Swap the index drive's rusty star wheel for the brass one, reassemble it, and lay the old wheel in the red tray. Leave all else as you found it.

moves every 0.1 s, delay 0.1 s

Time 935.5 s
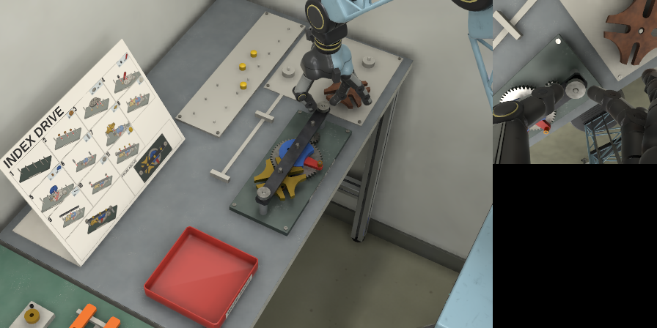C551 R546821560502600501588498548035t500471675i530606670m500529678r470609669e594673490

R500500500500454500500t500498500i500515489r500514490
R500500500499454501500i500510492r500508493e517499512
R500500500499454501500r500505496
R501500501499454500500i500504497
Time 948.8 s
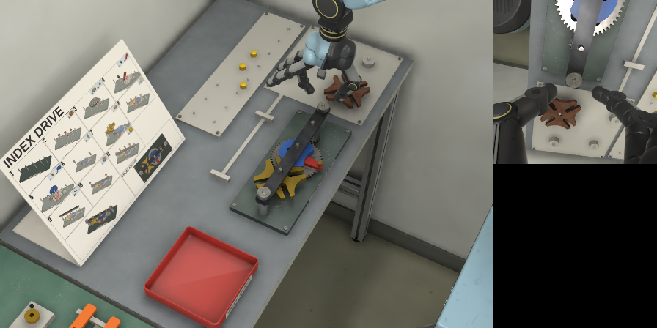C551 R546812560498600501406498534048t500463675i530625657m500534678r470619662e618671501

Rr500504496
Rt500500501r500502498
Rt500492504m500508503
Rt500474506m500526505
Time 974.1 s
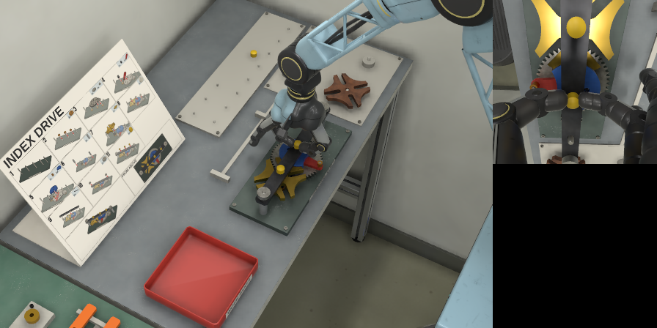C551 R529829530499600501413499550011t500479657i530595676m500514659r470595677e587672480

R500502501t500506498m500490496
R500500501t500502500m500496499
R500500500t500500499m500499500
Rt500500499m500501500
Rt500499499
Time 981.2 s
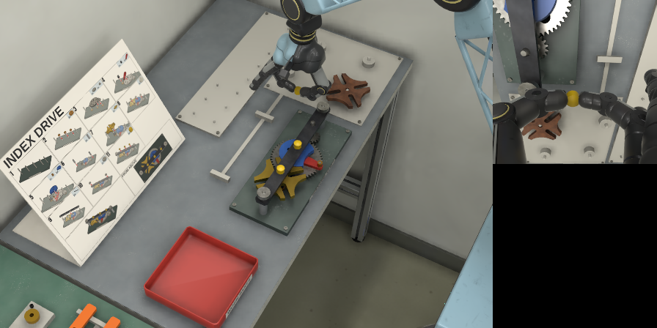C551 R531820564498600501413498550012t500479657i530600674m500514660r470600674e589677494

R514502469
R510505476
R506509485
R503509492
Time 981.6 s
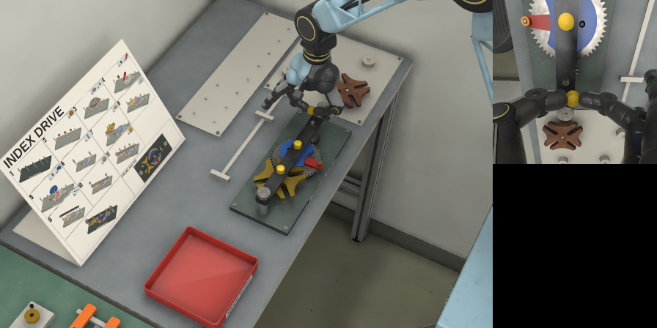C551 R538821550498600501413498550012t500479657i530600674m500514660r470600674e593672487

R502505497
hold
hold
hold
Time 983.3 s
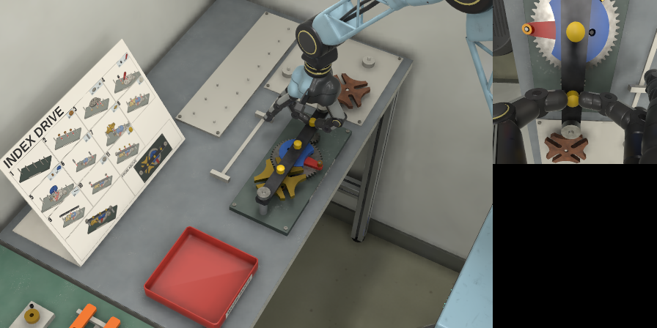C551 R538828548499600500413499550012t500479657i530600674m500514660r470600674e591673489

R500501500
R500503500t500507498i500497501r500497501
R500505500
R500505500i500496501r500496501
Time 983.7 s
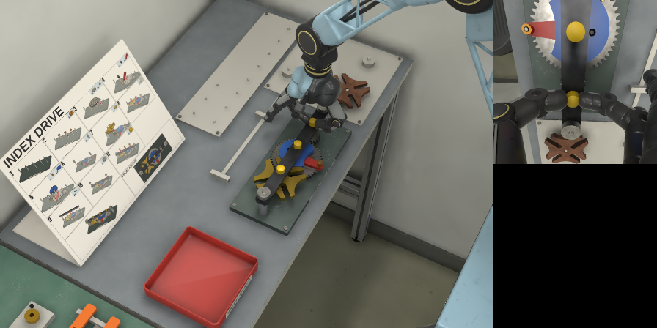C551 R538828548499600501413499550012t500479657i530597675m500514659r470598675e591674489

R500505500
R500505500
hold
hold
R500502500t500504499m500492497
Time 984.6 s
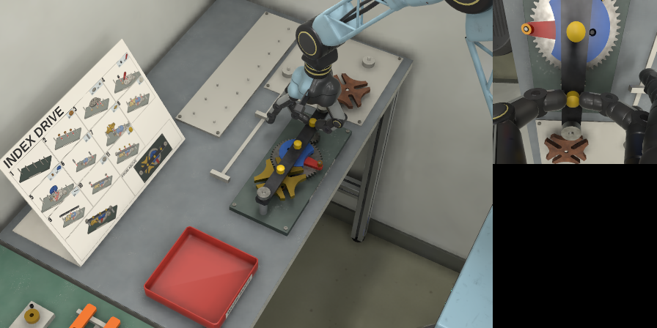C551 R538829548499600500413499550015t500477657i530594676m500515658r470594676e591674489

Rt500499500m500501500
Rt500496500i500502499m500504500r500502499
R500498500t500491501i500514493m500512501r500513493
R500489500t500489501i500517491m500513501r500520489
R500479500t500494501i500520488m500509501r500518490
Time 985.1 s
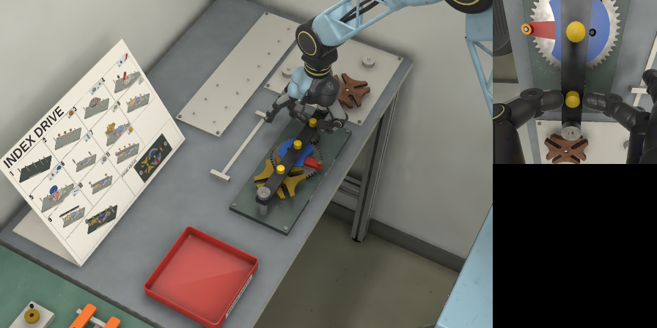C551 R538827548499600501413499550032t500470657i530605671m500525659r470605670e592673488

R500474500t500499501i500514490r500516489
R500476500i500512492m500501501r500511492
R500486500i500508494r500508493
Ri500506496r500504496
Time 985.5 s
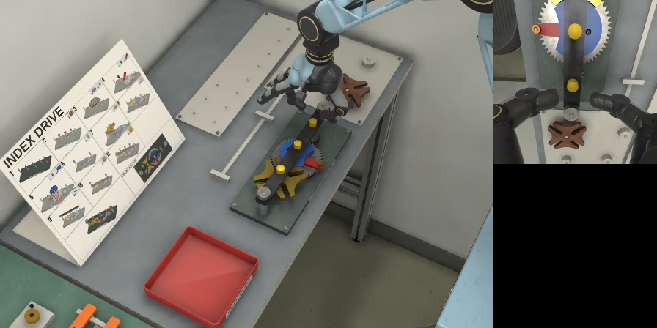C551 R538817548499600501413498550037t500469658i530622659m500529660r470622659e596669484

Rr500502498
hold
hold
Rt500493507i500497503m500507507r500496504
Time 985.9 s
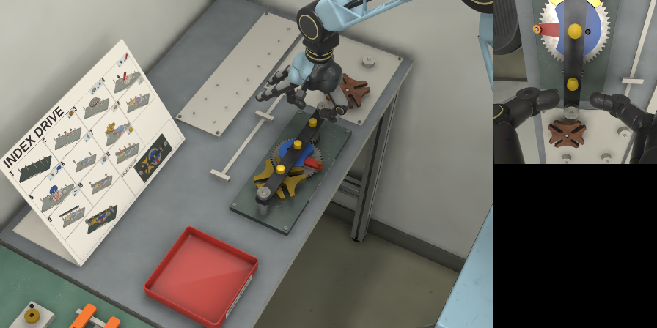C551 R538817548499600501413499550037t500469658i530623659m500529660r470624657e596669484

Rt500477517i500486510m500526517r500485512
Rt500457520i500480514m500547519r500474518
Rt500448511i500474515m500551509r500471517
Rt500464503i500480510m500534501
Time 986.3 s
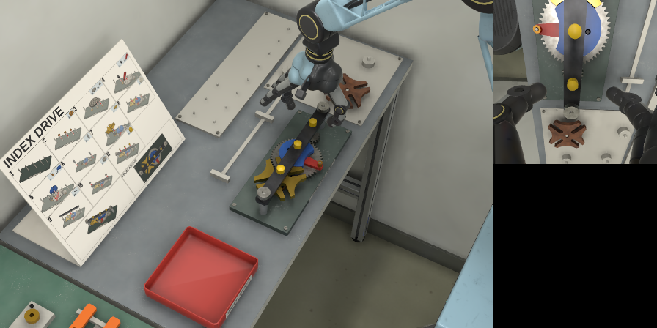C551 R538817548499600500413499550103t500439678i530608670m500566680r470606671e596669484

Rt500478497i500487506m500516498
Rt500490497m500505499
hold
R501500501t500500499i500498500m500499500r500497500
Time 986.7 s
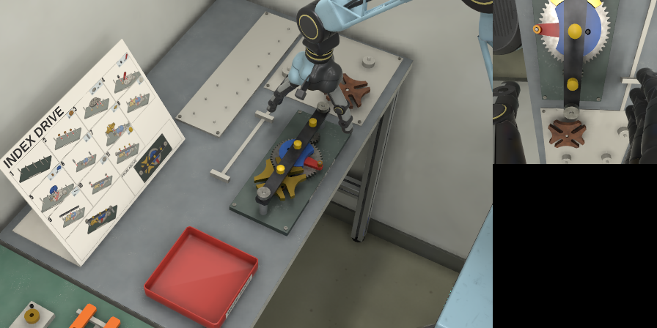C551 R538817548499600500413499550153t500408676i530591678m500590678r470591678e596669484

R506502509t500505500i500494500m500495500r500494500
R512505519t500508500i500492500m500492500r500491500
R519508530t500510500i500490500m500490500r500490500
R524509538t500503500i500496500m500497500r500495500
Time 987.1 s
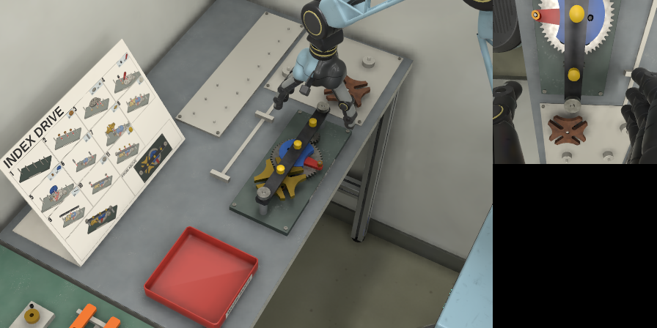C551 R542819554499600500413499550146t500414676i530583678m500583679r470583678e596670486

R527511543t500502500i500496500m500497500r500497500
R528511545500500499500
R527511542t500502500
R524510538t500501500m500501500r500499500
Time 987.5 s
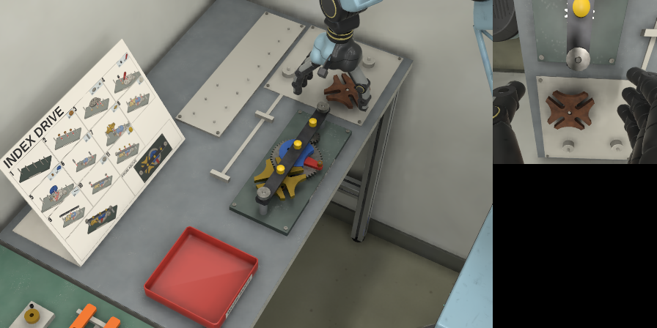C551 R554824572500600500413500550138t500418677i530578679m500579679r470578678e598675498

R520509532t500505501i500498500m500498500r500496500
R517509526t500501499i500501499m500499499r500500499
R513509519t500504500i500499500m500499500r500499500
R509509513t500499499i500502500r500502500
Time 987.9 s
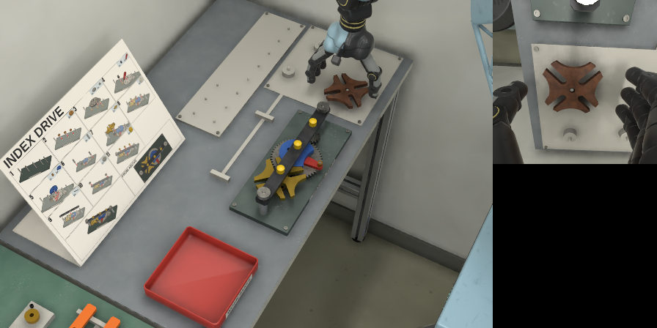C551 R562828586500600500413500550133t500421677i530577678m500577678r470576678e600680507

R504505507i500501500m500501500
hold
hold
R500500500
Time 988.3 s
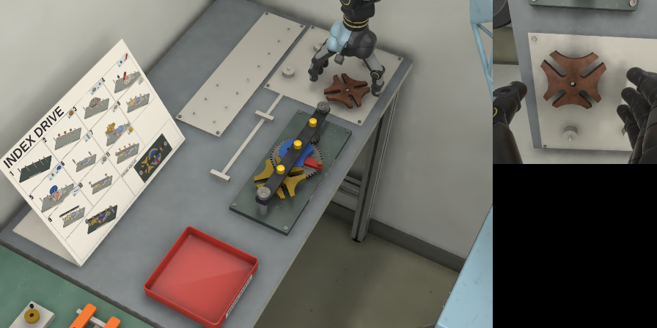C551 R564830588500600500413500550135t500420676i530578678m500578679r470578678e600682510

R500502500t500502500i500499500r500498500
R500510500t500506500i500495500m500496500r500495500
R500518500t500509500i500492500m500492500r500492500
R500520501t500510500i500490500m500490500r500490500
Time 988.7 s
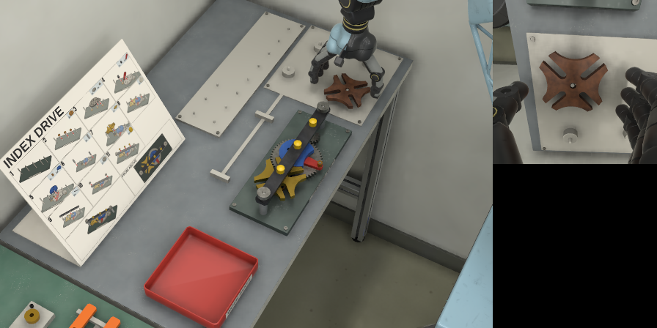C551 R564833588500600500413500550129t500424676i530575678m500576679r470575678e599683511

R501515500t500508500i500489500m500489500r500489500e495507506
R500508499t500506500i500489500m500489500r500489500e496503502
Rt500505500i500489500m500489500r500489500e499501500
R500500500t500506500i500489500m500489500r500489500
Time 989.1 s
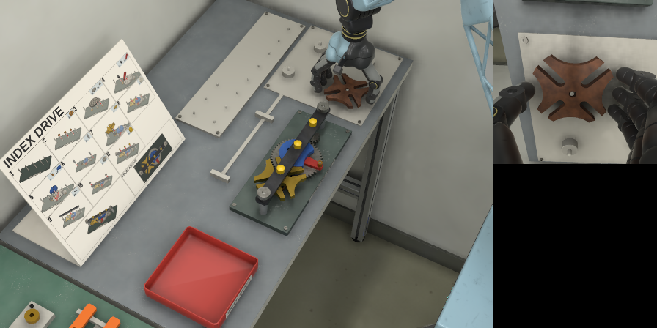C551 R564838588500600500413500550107t500432676i530562678m500563678r470562678e597686514

Rt500507500i500489500m500489500r500488500
Rt500509500i500501500m500489500r500501500
Rt500503500i500502500m500496500r500503500
Rt500503500m500495500
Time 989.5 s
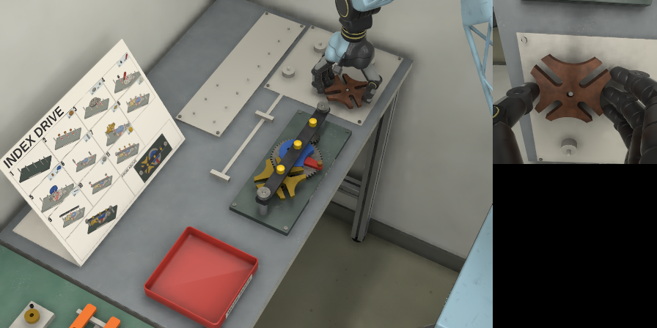C551 R564838588500600500413500550087t500439676i530556678m500550678r470556678e597687514

Rt500503500m500495500
Rt500505500
Rt500505500m500495500
Ri500498500m500498499r500498500
Rt500513499i500493500m500493499r500493500
Rt500522498i500488500m500488498r500488500
R500496500t500525497i500487499m500486498r500488499
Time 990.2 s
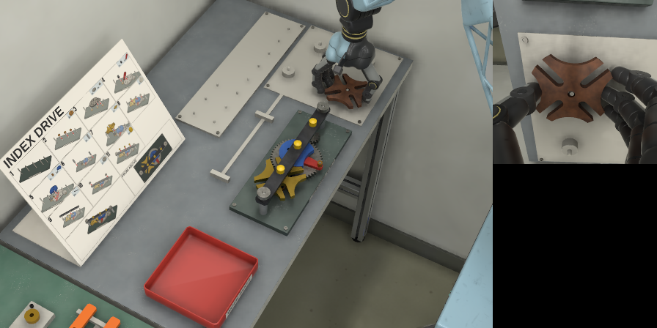C551 R564838588500600500413500550080t500443676i530556678m500546678r470556678e598686514

R500489500t500526497i500486499m500485498r500486499
R500479499m500484498
R499469498
R496459494m500485498
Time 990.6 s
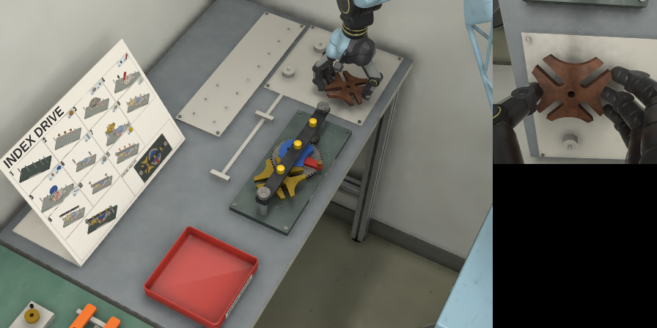C551 R564834588500600500413500550078t500444676i530555678m500545678r470555678e599684512

R493452488
R486456476
R477471462
R469485452
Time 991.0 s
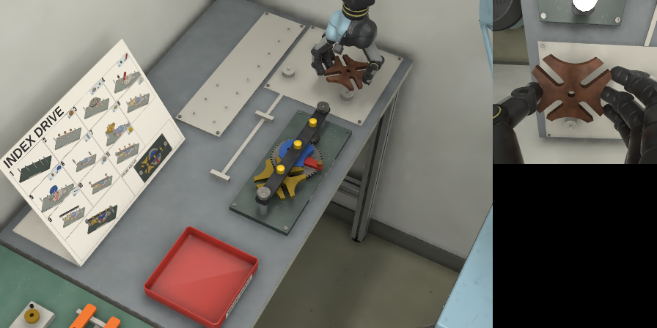C551 R561816582500600501413499550078t500444676i530555678m500545678r470555678e602675501

R466494447
R466498446
R466499447
R466498447
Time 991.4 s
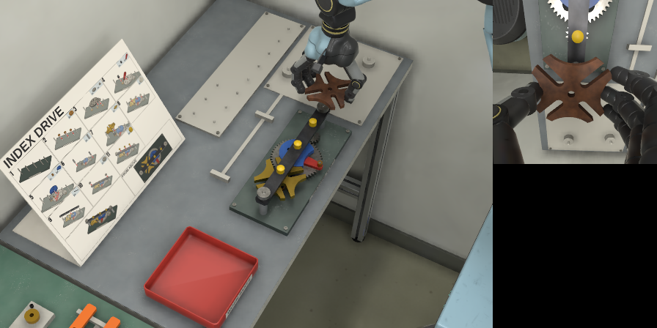C551 R544813557500600501413499550078t500444676i530555678m500545678r470555678e599669485

R466498446
R466499446
R466499447
R466499447
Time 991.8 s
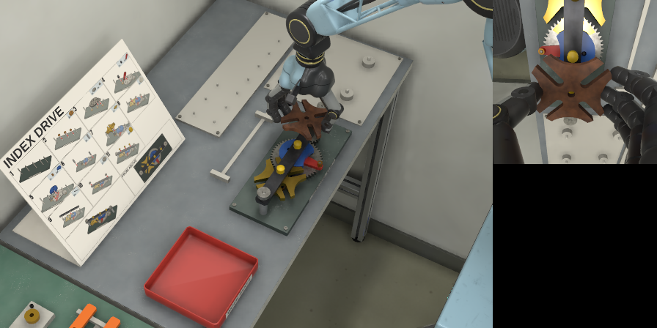C551 R531812537500600501413499550078t500444676i530555678m500545678r470555678e596667477

R466498447
R466498446
R466498446
R466498446
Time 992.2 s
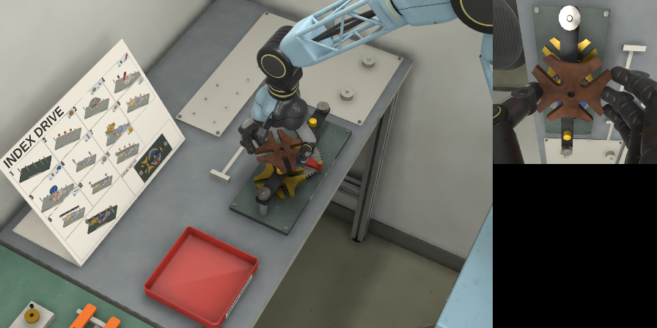C551 R516813513500600501413500550078t500444676i530555678m500545678r470555678e591667468

R466499447
R466501447
R466506447
R467510449
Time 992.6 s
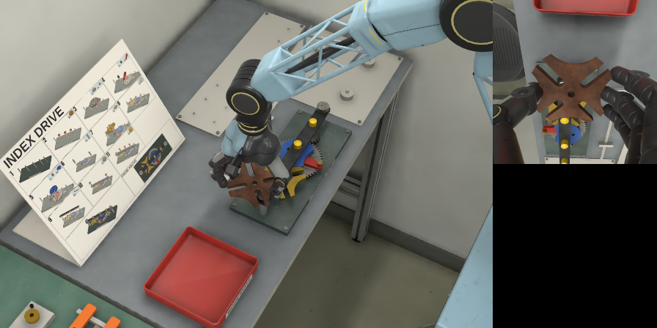C551 R499813486500600500413500550078t500444676i530555678m500545678r470555678e582669459

R468514451
R470514454
R473513458500500500500
R476512462
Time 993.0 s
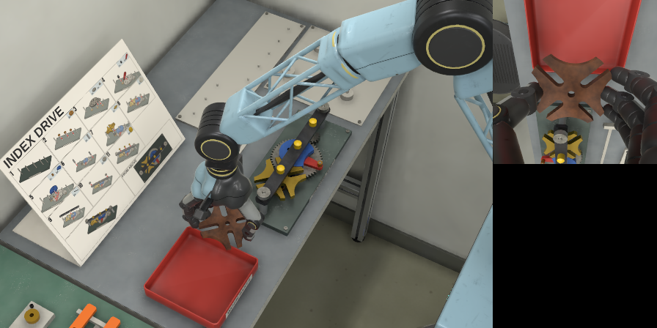C551 R487819468500600500413500550078t500444676i530555678m500545678r470555678e573673454

R479511467
R484512474
R489516483
R494518492
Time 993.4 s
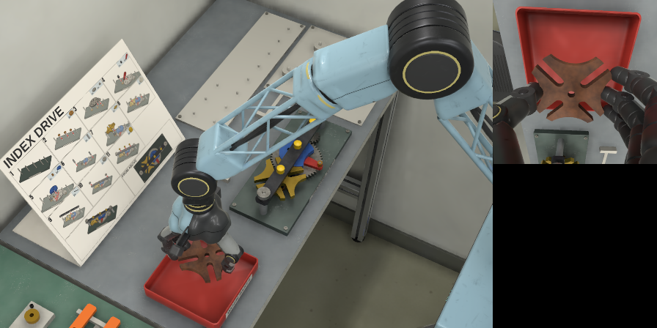C551 R478825453501600500413500550078t500444676i530555678m500545678r470555678e564679448

R498515497
R500509500
R501503500
hold
